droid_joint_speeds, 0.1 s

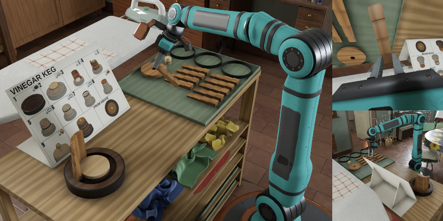R joints 15 0 103 23 65 -43, 700 -85 155, 31 29 -91, -39 91 15, 25. Camera -172 965 938, 49 -63 -60, -79 -62 0

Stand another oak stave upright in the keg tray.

[0.15, -0.19, 0.26, 0.74, -0.19, -0.83, 0.87]
